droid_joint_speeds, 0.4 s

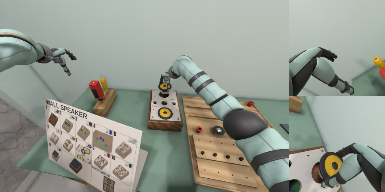R joints 87 20 -34 52 73 -84 32, 716 -20 150, 0 0 -100, 87 50 0, 74, tips 12 -3 104, 18 84 106, 3 83 105. L joints 77 99 -48 102 82 -63 65, 610 438 316, 37 7 -93, -91 -18 -38, 81, tips 13 8 104, 18 -86 105, 3 -87 105. Torso joints 163. Base. Head 9 29. Camera 208 16 522, 73 13 -67, 15 -99 -3

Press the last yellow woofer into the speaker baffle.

[-0.01, 0.01, 0.00, 0.03, -0.01, -0.02, 0.04, 0.27, 0.000, 0.000, 0.000, 0.000, 0.000, 0.000, 0.000, 0.000, 0.000, 0.00, 0.00, 0.00, 0.00, 0.00, 0.00, 0.00, 0.00, 0.000, 0.000, 0.000, 0.000, 0.000, 0.000, 0.000, 0.000, 0.000, 0.000, 0.000, 0.000, 0.000, 0.00, 0.00]
